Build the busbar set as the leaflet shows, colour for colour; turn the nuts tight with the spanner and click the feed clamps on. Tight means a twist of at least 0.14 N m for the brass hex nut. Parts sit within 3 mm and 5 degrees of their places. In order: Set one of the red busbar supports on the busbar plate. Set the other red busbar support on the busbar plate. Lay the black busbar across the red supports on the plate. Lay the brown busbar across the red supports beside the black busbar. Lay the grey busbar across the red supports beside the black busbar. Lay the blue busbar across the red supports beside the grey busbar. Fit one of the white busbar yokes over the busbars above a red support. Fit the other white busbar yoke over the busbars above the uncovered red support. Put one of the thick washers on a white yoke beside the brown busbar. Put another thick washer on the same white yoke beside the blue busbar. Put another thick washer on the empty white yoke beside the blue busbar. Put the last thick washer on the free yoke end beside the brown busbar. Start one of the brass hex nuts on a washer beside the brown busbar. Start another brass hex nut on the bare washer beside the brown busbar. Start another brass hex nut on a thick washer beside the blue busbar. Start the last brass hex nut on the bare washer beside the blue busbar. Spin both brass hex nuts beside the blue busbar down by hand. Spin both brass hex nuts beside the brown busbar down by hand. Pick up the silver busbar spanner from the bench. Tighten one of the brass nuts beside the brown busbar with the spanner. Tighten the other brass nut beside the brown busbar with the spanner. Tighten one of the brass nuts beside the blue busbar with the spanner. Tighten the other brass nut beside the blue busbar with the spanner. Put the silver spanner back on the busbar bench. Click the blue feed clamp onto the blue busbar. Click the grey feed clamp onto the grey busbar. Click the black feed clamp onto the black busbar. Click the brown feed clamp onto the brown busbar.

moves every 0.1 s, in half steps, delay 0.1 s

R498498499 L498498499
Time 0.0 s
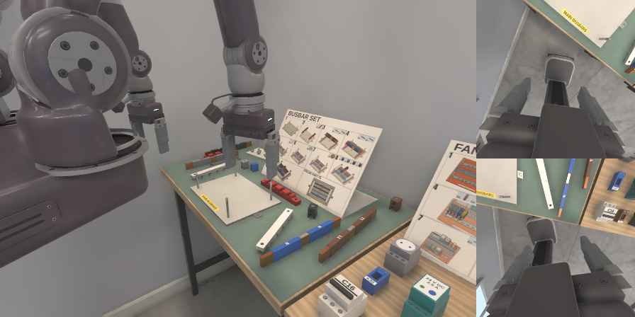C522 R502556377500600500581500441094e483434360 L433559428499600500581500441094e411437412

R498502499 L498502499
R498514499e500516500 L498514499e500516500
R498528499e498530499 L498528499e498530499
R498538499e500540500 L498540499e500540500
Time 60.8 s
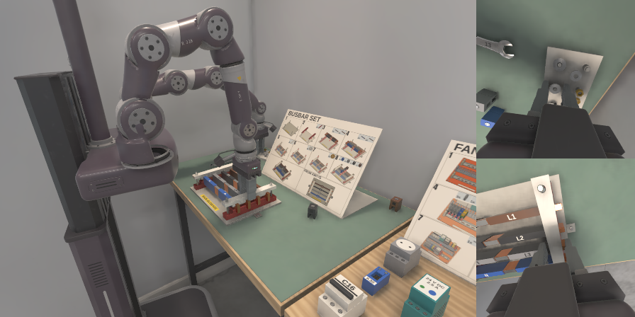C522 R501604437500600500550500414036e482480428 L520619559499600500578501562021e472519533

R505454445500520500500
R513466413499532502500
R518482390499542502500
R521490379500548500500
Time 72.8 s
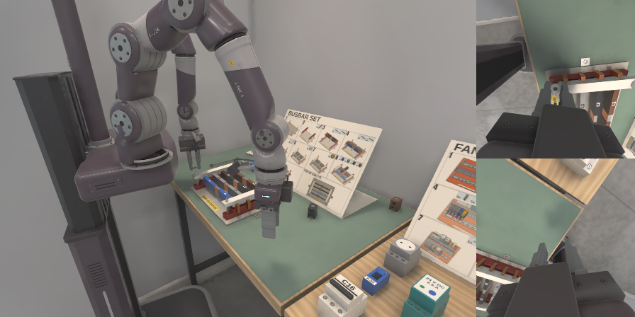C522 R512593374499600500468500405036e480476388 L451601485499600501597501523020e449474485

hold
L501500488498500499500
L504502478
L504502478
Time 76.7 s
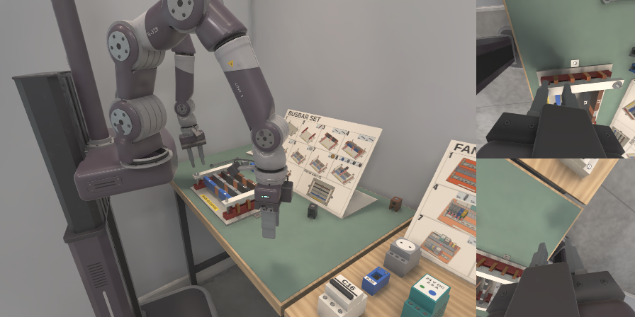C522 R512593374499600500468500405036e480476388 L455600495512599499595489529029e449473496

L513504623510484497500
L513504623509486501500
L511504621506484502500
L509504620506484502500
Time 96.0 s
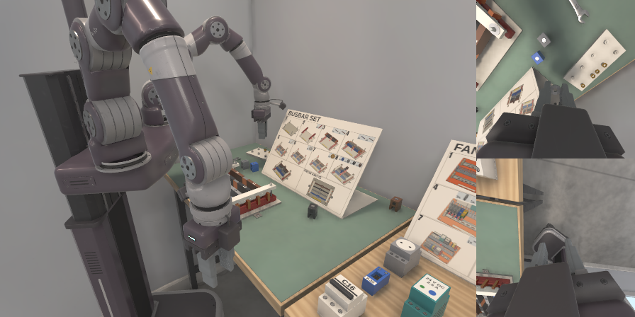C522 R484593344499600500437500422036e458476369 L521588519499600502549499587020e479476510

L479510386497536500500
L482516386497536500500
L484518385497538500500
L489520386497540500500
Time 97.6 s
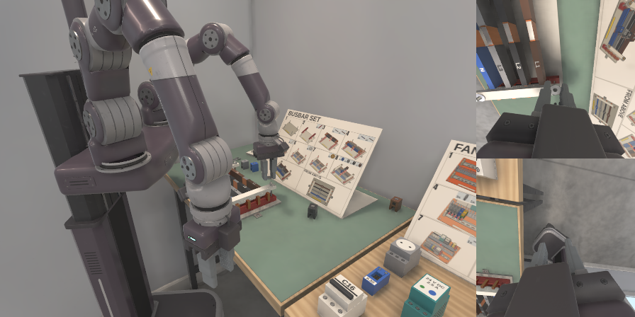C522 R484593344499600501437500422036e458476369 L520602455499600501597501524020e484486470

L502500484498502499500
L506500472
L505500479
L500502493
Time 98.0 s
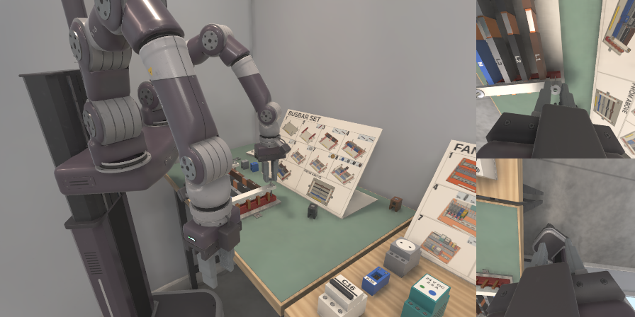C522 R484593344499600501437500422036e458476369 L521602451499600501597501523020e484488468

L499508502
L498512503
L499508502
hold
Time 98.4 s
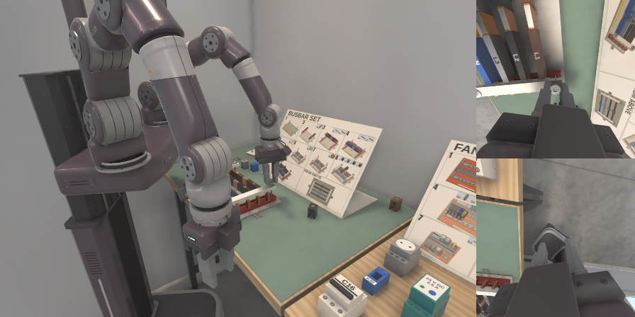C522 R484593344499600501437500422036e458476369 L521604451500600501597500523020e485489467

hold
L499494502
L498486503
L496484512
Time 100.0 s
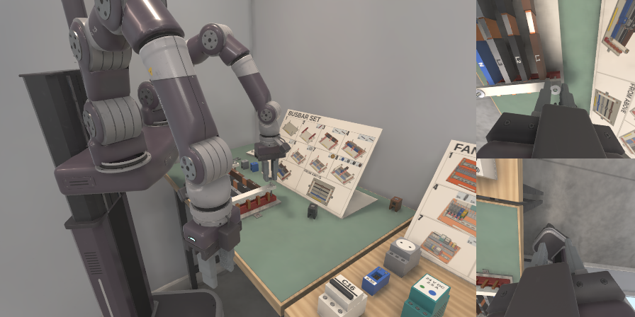C522 R484593344499600501437500422036e458476369 L521602451499600501597501523020e484487468

L498506499
L498510503
L498514503
L499510502
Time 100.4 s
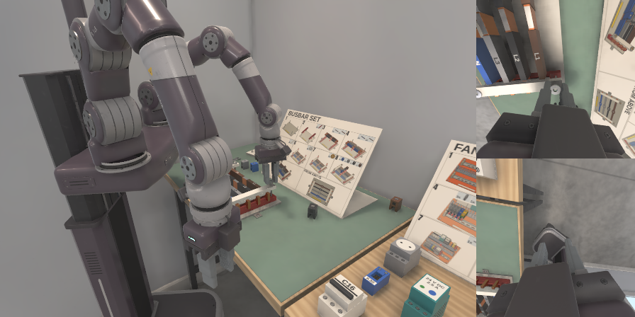C522 R484593344499600501437500422036e458476369 L521604451499600500597501523020e485489468

hold
hold
hold
L499506502
L499512502
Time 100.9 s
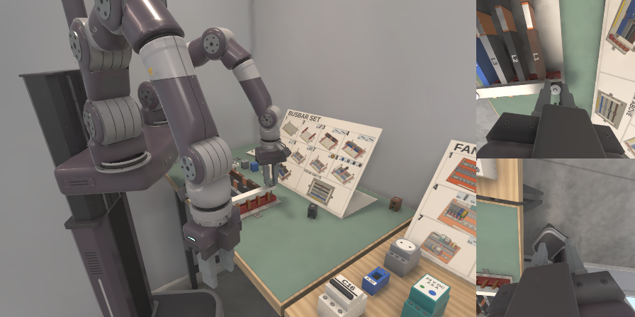C522 R484593344499600501437500422036e458476369 L521606451499600500597501523020e485490467

L499508502
L497502500500500500510
L497502500500500500509
L496502502
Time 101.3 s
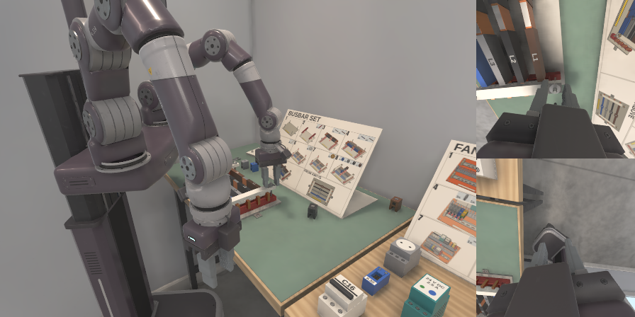C522 R484593344499600501437500422036e458476369 L522606451499600500597501523029e486491467

hold
L498500503
L498492503
L497480508500500500490
L494460528498494499500
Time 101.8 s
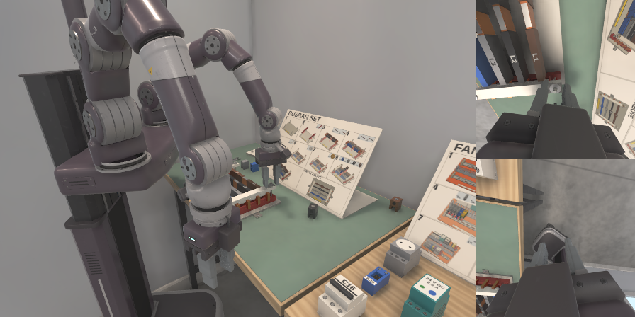C522 R484593344499600501437500422036e458476369 L521604452499600500597501524019e485490468

L490450555498488499500
L486456584500480500500
L486466608502476501500
L486472618502474501500
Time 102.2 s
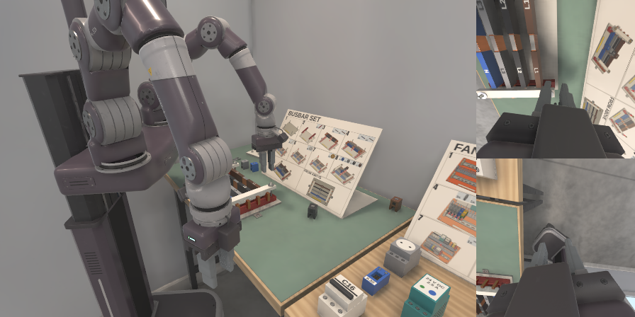C522 R484593344499600501437500422036e458476369 L519595471500600500592500539019e482480479

L488476619502472501500
L492476617502470501500
L493474619502470501500
L499474618502468501500
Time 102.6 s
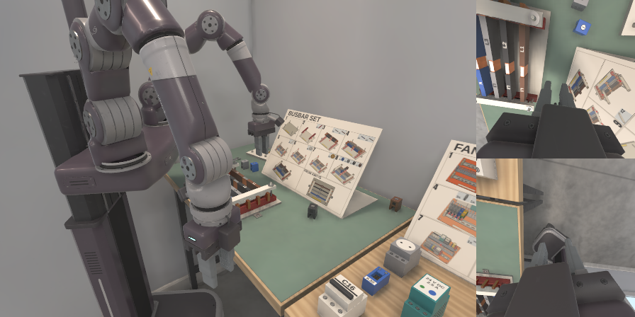C522 R484593344499600501437500422036e458476368 L518589496499600499581501558019e479474495

L506474618503468500500
L513474618503470500500
L522474617502474501500
L533474615502482501500
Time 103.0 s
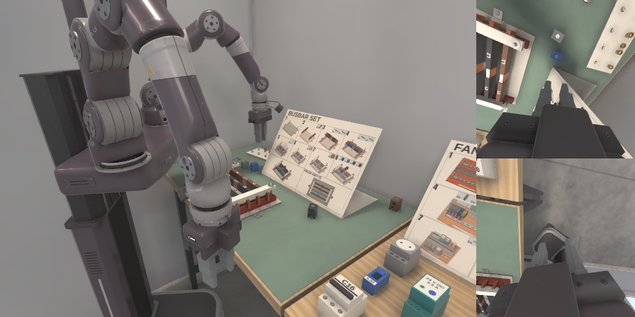C522 R484593344499600501437500422036e458476368 L521585518499600499568501573019e477474509

L542480609
L552498602
L556524593
L552558575
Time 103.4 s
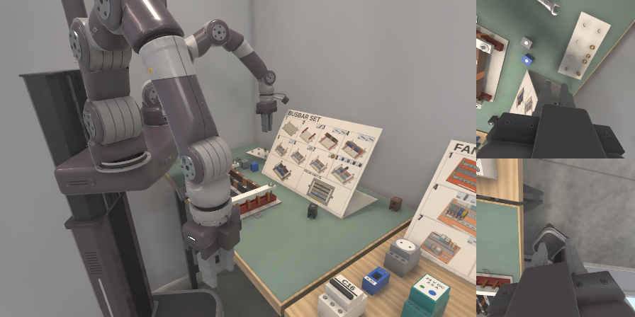C522 R484593344499600501437500422036e458476368 L532585540498600499566502575019e483483520

L542588558
L536598543
L528594533
L519576521
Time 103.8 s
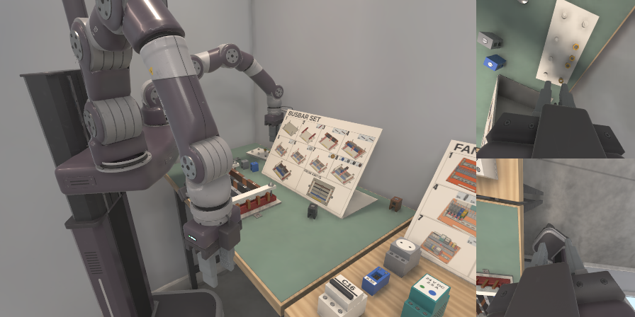C522 R484593344499600500437500422036e458476368 L541607551498600499566502575019e491504528

L511554513
L504528505
hold
hold
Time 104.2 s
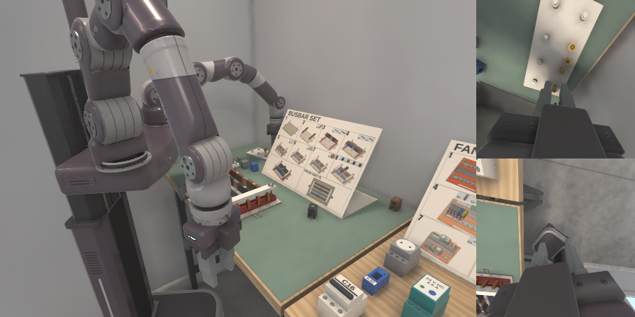C522 R484593344499600500437500422036e458476369 L542613552499600499566501575019e493511529

hold
hold
L506500495501510498500
L514504488501522498500
L514508488500522500500
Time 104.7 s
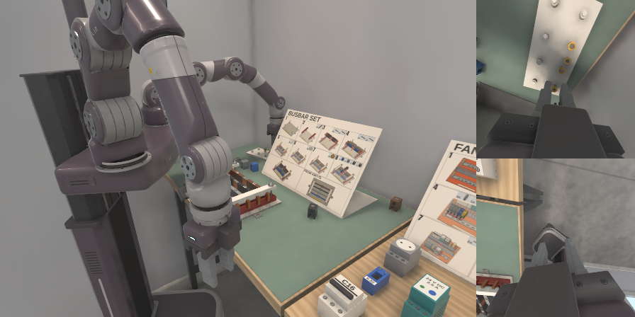C522 R484593344499600500437500422036e458476369 L543613551499600500570500572019e494512528

L510510490500518500500
L505508494
hold
L497506500
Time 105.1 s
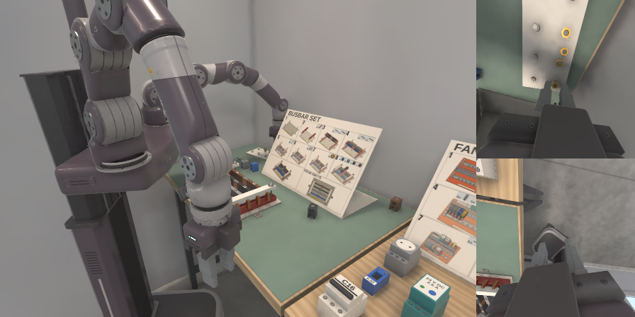C522 R484593344499600500437500422036e458476368 L545615549499600500577500564019e495515527

L497514500
L497516500500502500500
L500514500
L498508499
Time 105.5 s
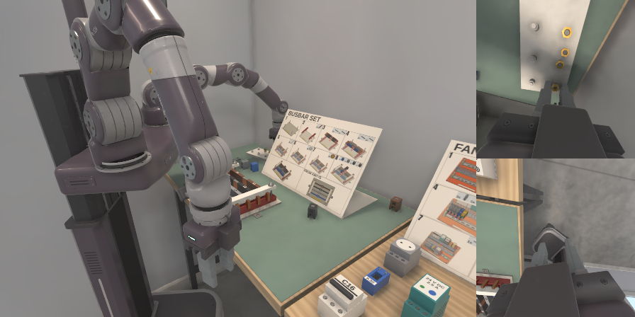C522 R484593344499600500437500422036e458476368 L545618549499600500578501563019e495518527

L497502500500500500481
hold
hold
hold
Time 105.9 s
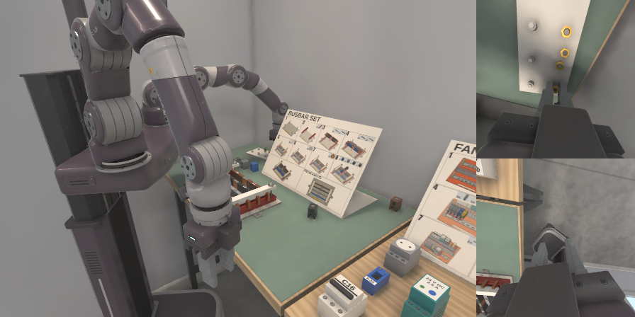C522 R484593344499600500437500422036e458476368 L545619549499600500578501563013e495518527

L498496499
L498488499
L497474498
L492444497
L490412493
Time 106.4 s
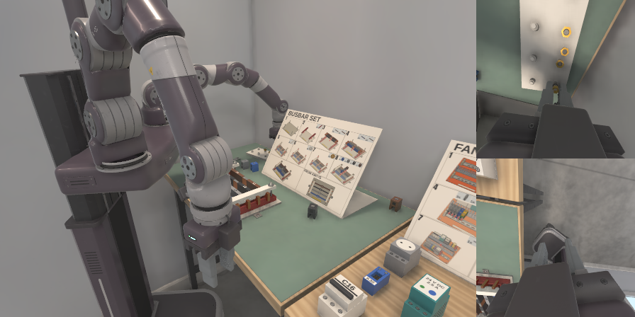C522 R484593344499600500437500422036e458476368 L545613549500600500578500563013e494512527

L484392488
L477384481
L468392469
L456410456
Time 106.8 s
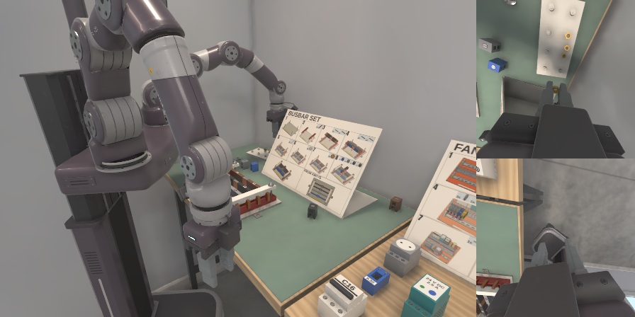C522 R484593344499600500437500422036e458476368 L541589545500600501578500563013e488491523

L440442432
L432474414
L435498402499502502500
L445510396499508502500
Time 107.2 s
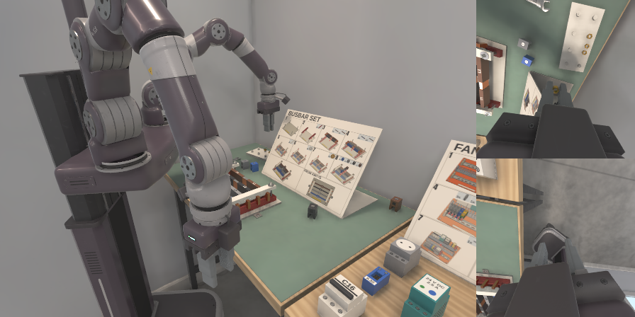C522 R484593344499600500437500422036e458476368 L526582524500600501578499562013e479476512

L457518392499528502500
L469524389497546500500
L480526387497556500500
L489526389497558500500
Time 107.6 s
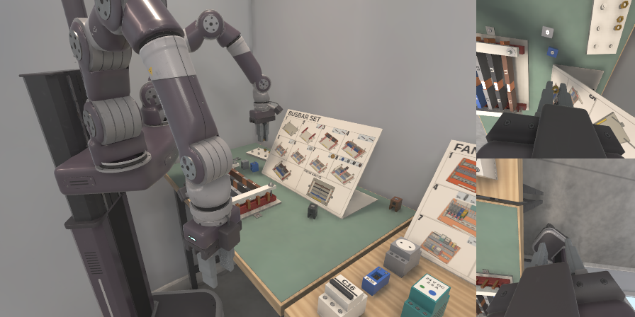C522 R484593344499600500437500422036e458476369 L521587503500600501593500537013e478474500

L495526388497556500500
L499528388497554500500
L505528387498554499500
L509526385498552499500
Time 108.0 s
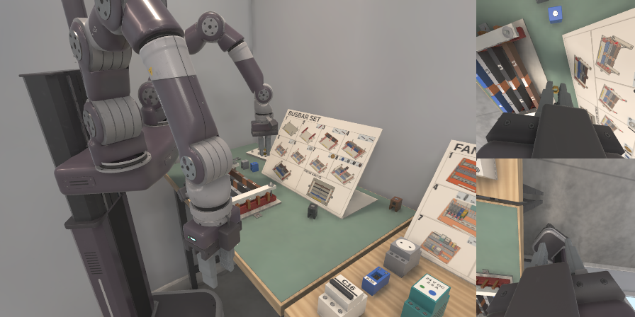C522 R484593344499600500437500422036e458476369 L521594475500600501600501491013e481478485

L510526391498548499500
L508528400498544499500
L506528427497532500500
L504528454497520500500
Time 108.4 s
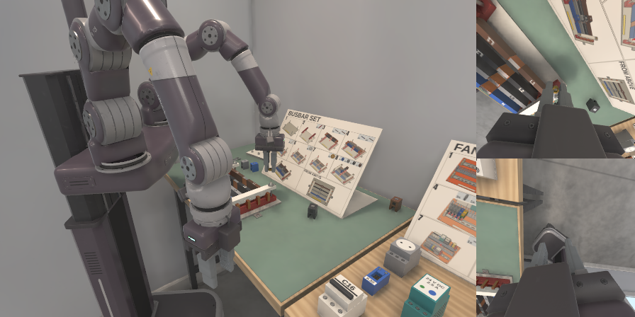C522 R484593344499600501437500422036e458476369 L523599458499600501594501465013e484486473

L502518480498510499500
L501506496
L497500500
hold
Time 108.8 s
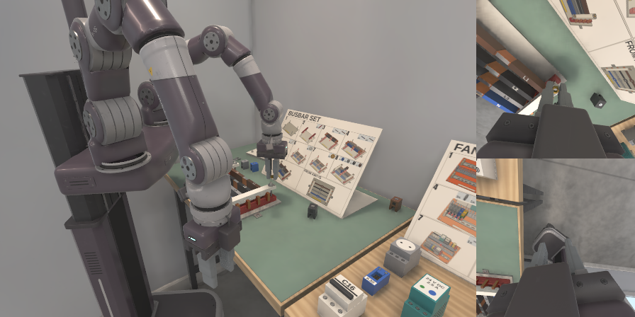C522 R484593344499600501437500422036e458476369 L523602455500600501592500461013e484488471

L497498500
L494500491
L490500483500502500500
L490502480
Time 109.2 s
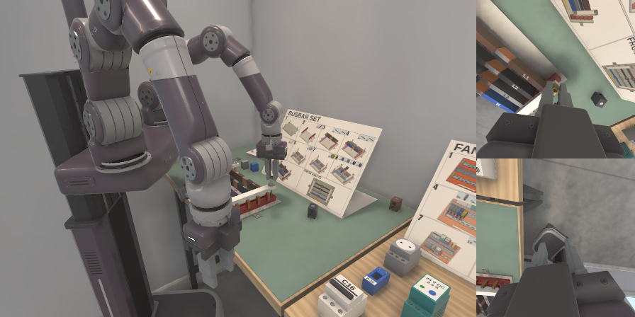C522 R484593344499600501437500422036e458476369 L522602452500600501592501460013e484488469

L490502483
L494502491
L497502500
L498510503
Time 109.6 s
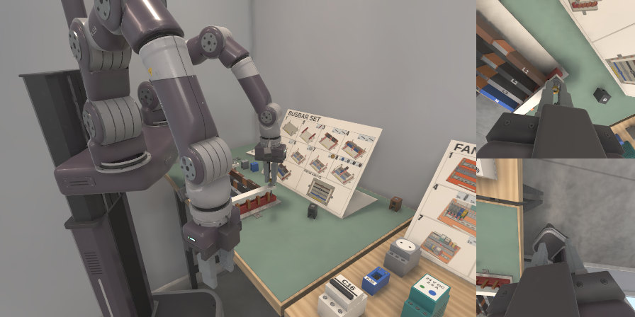C522 R484593344499600501437500422036e458476369 L521603450500600501592501460013e484489468

L498516503
L499510502
L497504500
hold
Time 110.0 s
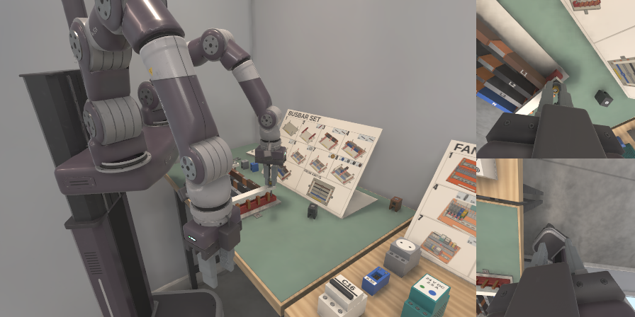C522 R484593344499600501437500422036e458476369 L521605451500600501592501460013e484491467

hold
L497500500499546502500
Re499500502 L497500500499592502500e507498497
L497500500500608500500
L497500500500610500500
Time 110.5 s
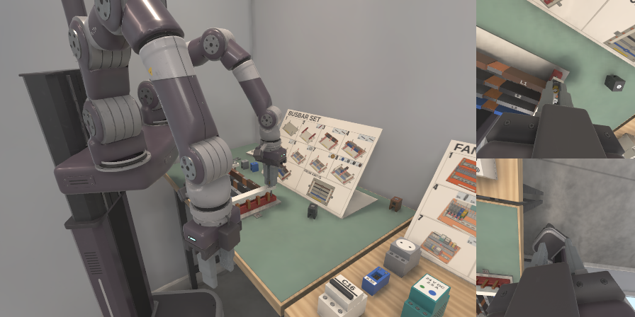C522 R484593344499600501437500422036e458476369 L521605451500600501557501418013e485490467

L497500500500610500500
L497500500500610500500
L497500500500608500500
L497500500500608500500
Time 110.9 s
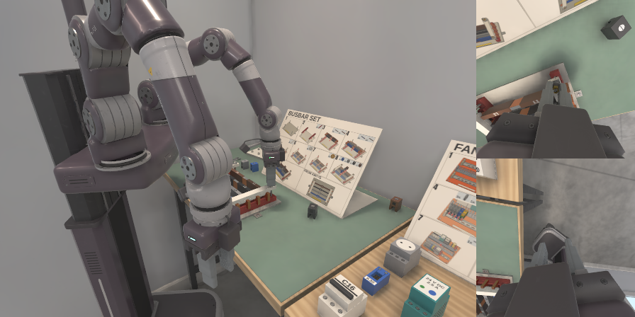C522 R484593344499600501437500422036e458476369 L521605451500600500467500406013e485490467

L497500500500608500500
L497500500500608500500
L497500500500610500500
L497500500500608500500
